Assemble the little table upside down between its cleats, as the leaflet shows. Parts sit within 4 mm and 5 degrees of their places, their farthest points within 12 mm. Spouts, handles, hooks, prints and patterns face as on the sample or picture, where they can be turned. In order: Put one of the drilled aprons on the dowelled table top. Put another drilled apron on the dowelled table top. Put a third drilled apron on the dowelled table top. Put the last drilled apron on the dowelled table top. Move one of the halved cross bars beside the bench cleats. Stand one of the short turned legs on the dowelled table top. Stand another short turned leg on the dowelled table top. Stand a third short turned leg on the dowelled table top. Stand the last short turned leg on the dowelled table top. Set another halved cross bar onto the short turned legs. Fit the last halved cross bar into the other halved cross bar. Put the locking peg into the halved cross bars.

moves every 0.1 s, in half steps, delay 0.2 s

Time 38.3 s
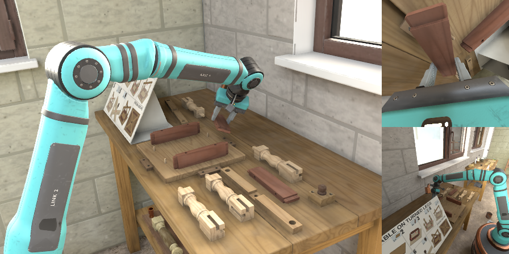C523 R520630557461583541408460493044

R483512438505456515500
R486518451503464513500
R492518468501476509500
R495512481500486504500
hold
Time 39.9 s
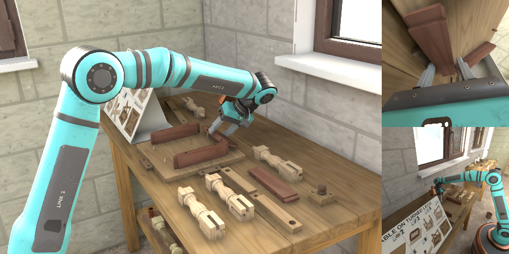C523 R516637544440576527421451462054

R499494497506500487500
R497492496512500475500
R492492494518500462500
R485500490521500457500
R481506489521500457500
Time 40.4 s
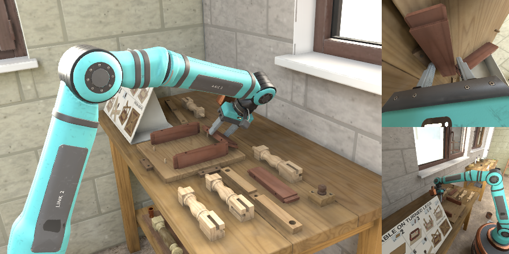C523 R516637544444578529419456461053

R479512488520500458500
R479514488518500462500
R481514489516500466500
R485510490513500473500
R492506494508500479500
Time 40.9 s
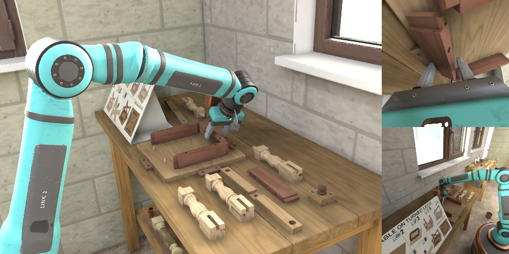C523 R513639542468586540411487457053

R506498501504500487500
R521494508503500493476
R523488511
R520486509
R511488505500500500500
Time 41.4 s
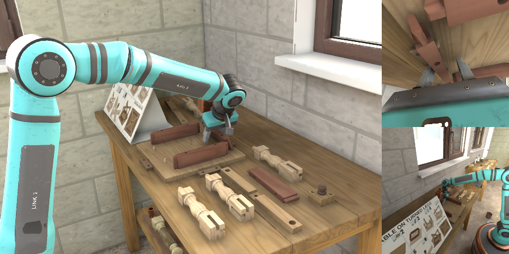C523 R513640542478587544410499457052

hold
hold
R499496497500500500478
hold
hold
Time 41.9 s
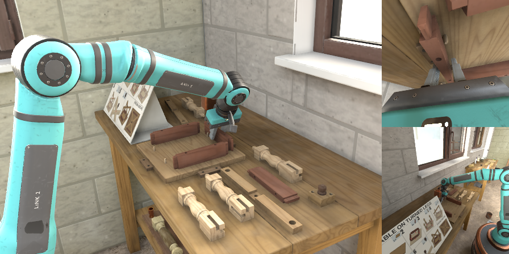C523 R516639543478587545410500457029

hold
R499494497
R498480499
R498466499
R493460497
R488464492
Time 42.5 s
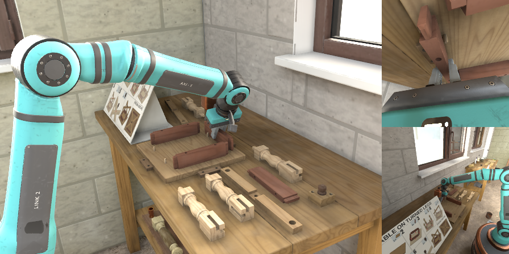C523 R516638543478587545410499457016

R483476490
R481486489
hold
hold
R495498496
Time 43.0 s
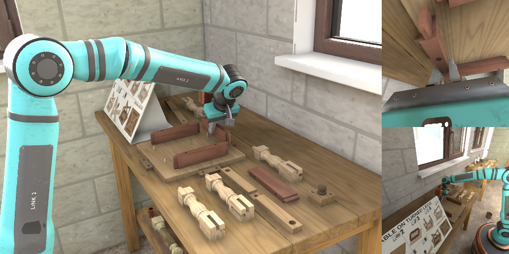C523 R513633542478587545410500457016

hold
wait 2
R496502498
R496508498
R496516500
R498520499
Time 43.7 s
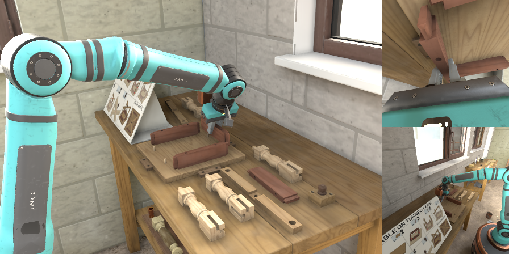C523 R513633542478587545410500457016

R498528499
R499534497500502500500
R499542497500502500500
R499548497
R496544498
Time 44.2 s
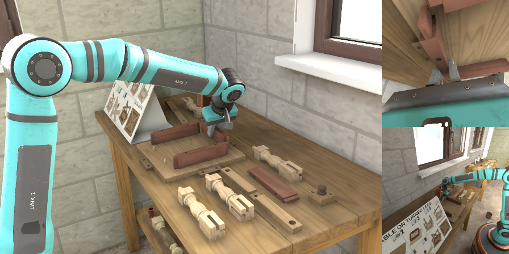C523 R512636542479586546410500457016

hold
hold
hold
R496512500
R496502500500500500513
R496500500
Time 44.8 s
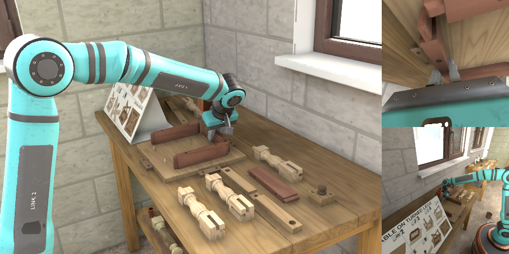C523 R513639542479586546410500457016

R496494500500500500500
R497488496
hold
hold
hold
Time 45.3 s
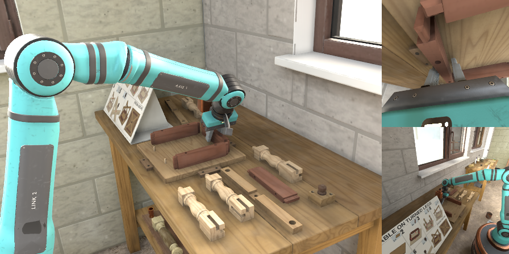C523 R512640542478586545410500457029

R499466497
R499434497500500500536
R501396494502500501500
R507376486504500502500
R523384456505500503500
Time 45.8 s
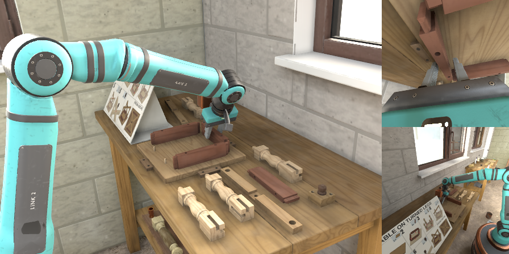C523 R512635542478586545410500457048

R540402424505502503500
R555430393505502503500
R562454377505502503500
R568472368505500503500
R568482366505500503500
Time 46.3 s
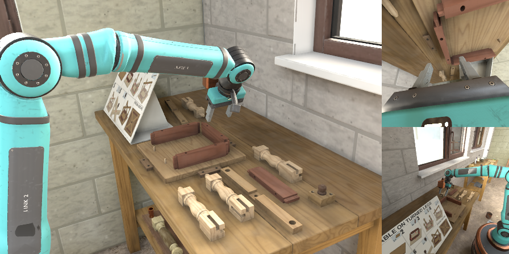C523 R518616531478585548409500458065

R569488364505500503500
R569496364505502503500
R569502364505502503500
R569512364505502503500
R568522369505500502500
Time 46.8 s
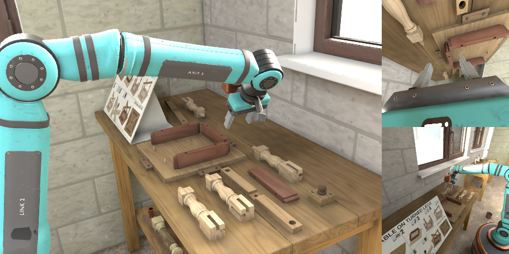C523 R533613503476582552409500459065

R567536372505500502500
R560558382505500502500
R551580398
R536594424504502502500
R521592453
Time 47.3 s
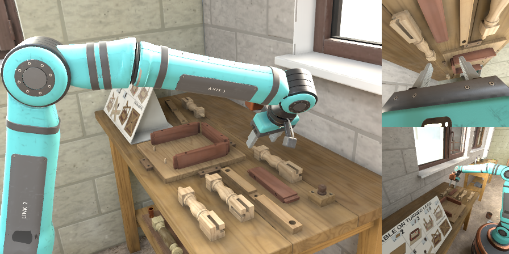C523 R545620481475579555409500459065

R511568476
R502538490500500500500
hold
hold
hold
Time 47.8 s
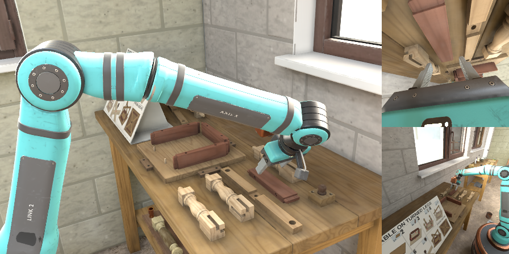C523 R549634473475578557409500459065

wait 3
R499498502
R499500502
hold
hold
R497498501
hold
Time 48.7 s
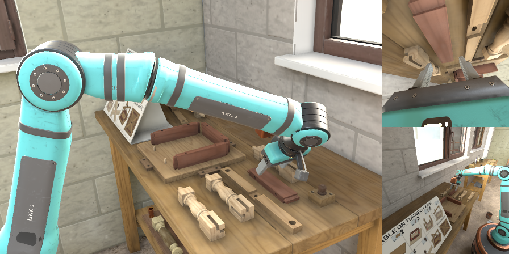C523 R549634473475578557409500459065

hold
R497512501
R496528500
R496542500
R496548498
R498542499
R498532499
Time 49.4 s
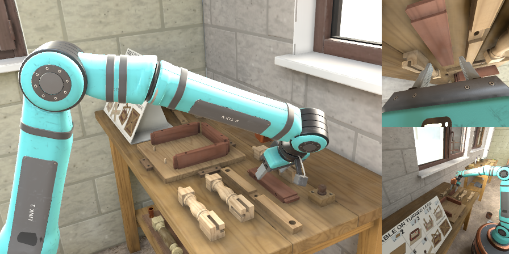C523 R549639473475578557409500459065

hold
R497506501
hold
R498498499500500500468
R498498499
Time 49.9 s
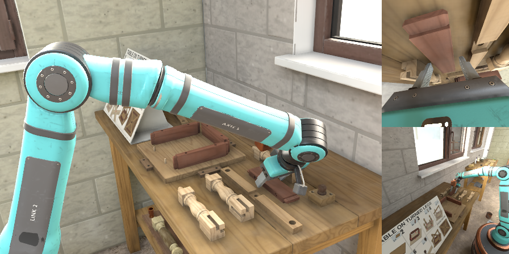C523 R548644473475578557409500459065

hold
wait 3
R497470501503500499500
R491440505504500495500
R475406513504500491500
R452390525506500487500
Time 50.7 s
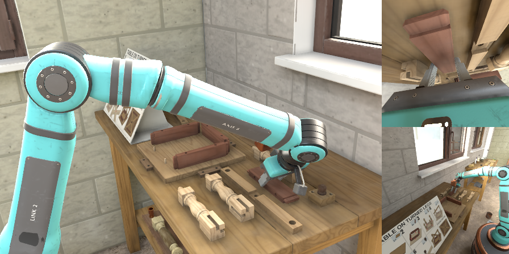C523 R549643473475578557409500459044

R424398538507500484500
R401414550508500482500
R386434559508498482500
R376450563507498484500
R372466566507498484500
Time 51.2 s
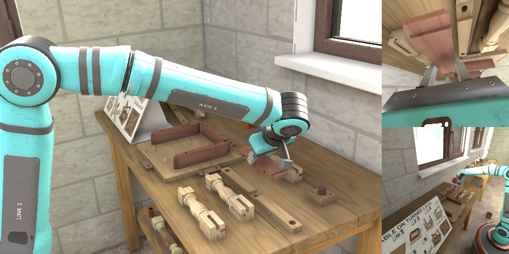C523 R539626478481578560409509460044

R369476566507500484500
R367482565510500483500
R367488565510500483500
R367492565510498483500
R367498565507498484500
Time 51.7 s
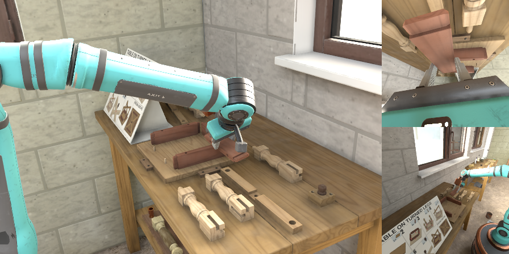C523 R515619491489577563411521460044

R367502565507498484500
R367506565507498484500
R367510564508498482500
R367516564508498482500
R372528562510498483500
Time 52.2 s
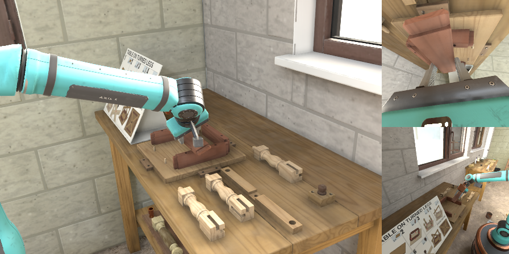C523 R488620505498574568415534460044

R380542558509500485500
R403558547509500486500
R429566533506500487500
R458554518
hold
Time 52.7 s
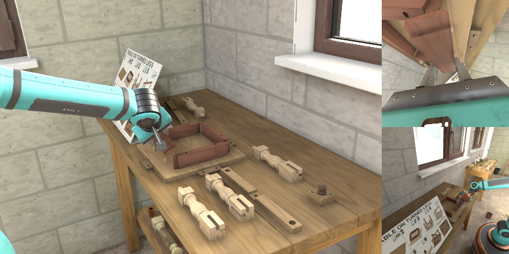C523 R466627516506570571419546462044

hold
hold
hold
hold
R499510497
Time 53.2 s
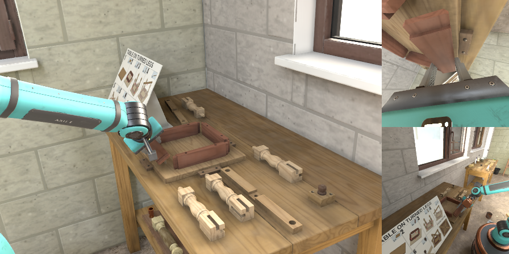C523 R462633518508569572421548463044

R499522497501498498500
R499526497
R499524497500498500510
R499514497500500500509
hold
hold
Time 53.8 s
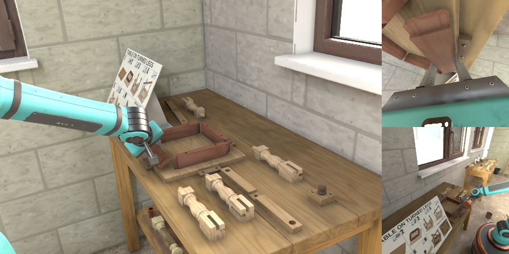C523 R462636518508568573421549462050

R498498499499500502500
R500494500494500513500
R502492501490500526500
R508496502483500536500
R514504504480500542500
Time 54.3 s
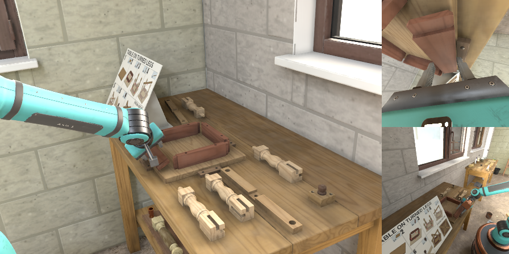C523 R462637518506570572420546462053

R517510506479500543500
R518514509480500542500
R518516509481500540500
R518514509484500534500
R514510507487498527500
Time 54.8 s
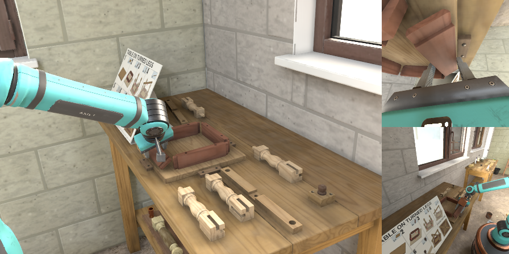C523 R465638519486577562411518458053

R507506503491498518500
R491500496495500511500
R475496488497500505476
R472490484
R477486487
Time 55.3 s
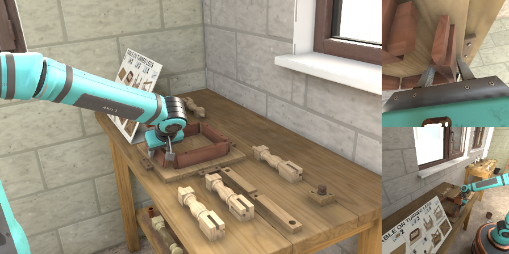C523 R467640520473578557410501457050

R488488492
hold
R496494498
R496496498500500500478
hold
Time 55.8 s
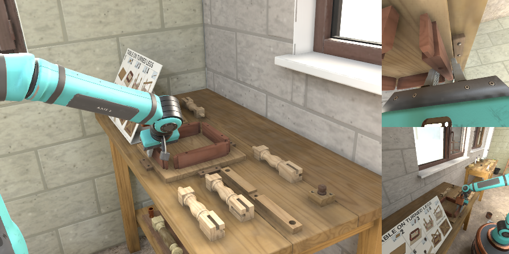C523 R463639518473578556410500457029

hold
hold
R498494499
R498482499
R500466500
R504462502
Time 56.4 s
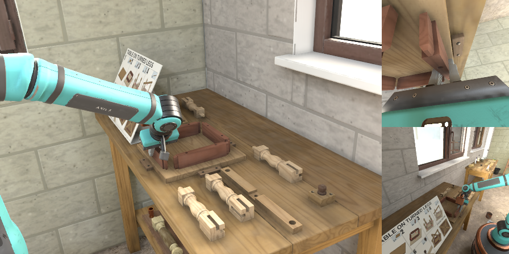C523 R463639518473578556410500457016

R512466503
R515478505
R518488509
R513494506
hold
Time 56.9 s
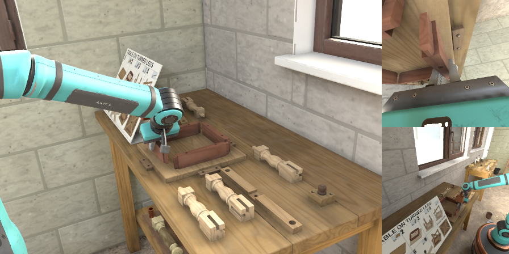C523 R465633519473578556410500457016

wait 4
R499498497
hold
hold
R501502498
R502508496500502500500
R502516496
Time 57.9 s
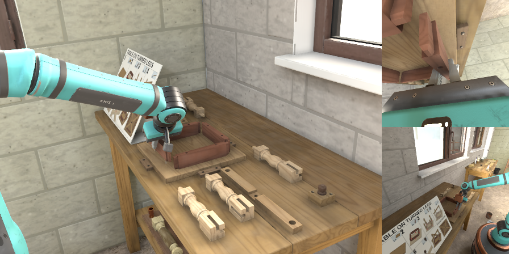C523 R466633519473578556410500457016

R501522498
R499528497
R498534499
R498544499
R498550499
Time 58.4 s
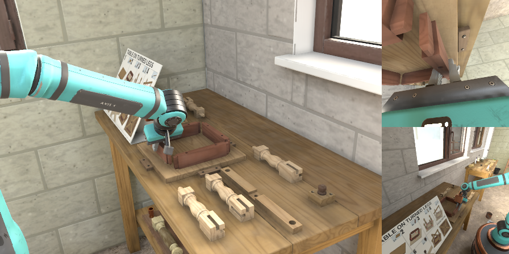C523 R467635519474578557409500458016

R498544499
hold
R498526499
hold
hold
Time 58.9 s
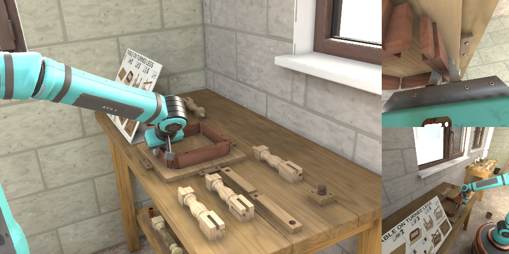C523 R467639519473578557410500457017

R498512499
R498502499500500500513
R498500499
hold
hold
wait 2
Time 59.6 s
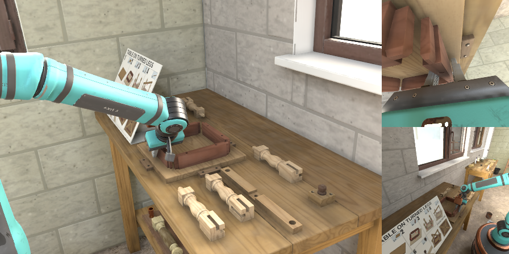C523 R467640519473578557410500457029

hold
R498468499
R498436499500500500519
R503398504502502501500
R510376511502504501500
R535382534504504502500
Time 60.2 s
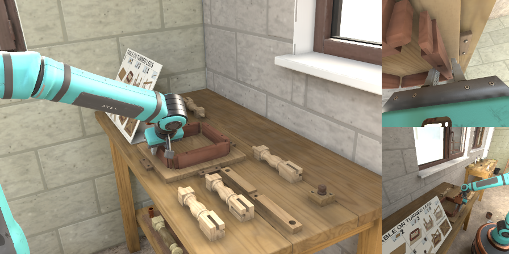C523 R467637519473578557410500457031

R560402561505504503500
R585434585505506502500
R597458601505506502500
R604474607506506501500
R604486612506506501500
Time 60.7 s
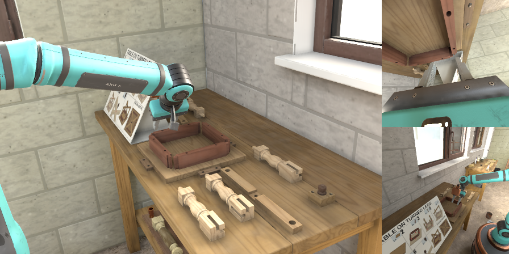C523 R474617527474576559409500460048

R598492617506506500500
R588496623508506501500
R572496631
R553496637508506501500
R527496646507506503500
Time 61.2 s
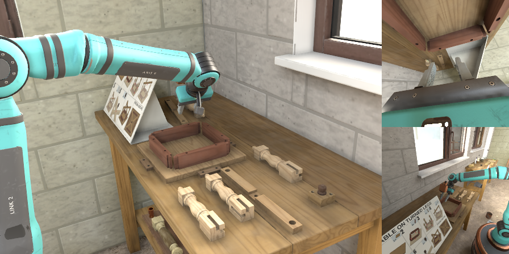C523 R495614551475574563407500463048

R501496648507506503500
R475494647506506502500
R456494644506506500500
R438498637506506500500
R428504634508506501500
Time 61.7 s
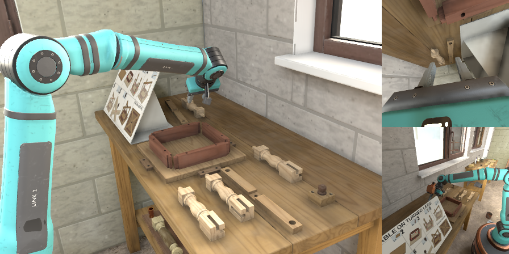C523 R499614576476571566406500466048

R422516630508506503500
R423532624508506503500
R430560612
R440582592506504502500
R457596564
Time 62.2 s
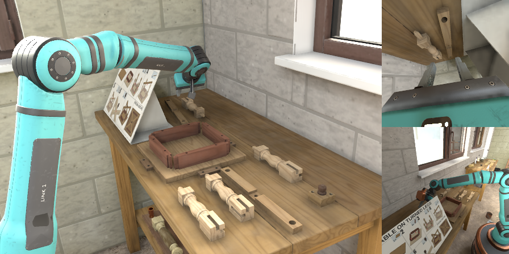C523 R487616602478569569405500470048

R474594538
R486568519
hold
hold
hold
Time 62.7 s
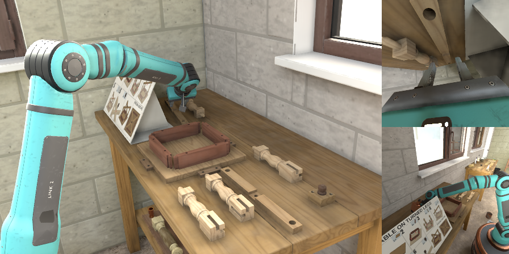C523 R479633615479567571404500472048

R499498498
hold
R499500498
R499512496
R501526496500502500500
R501540496
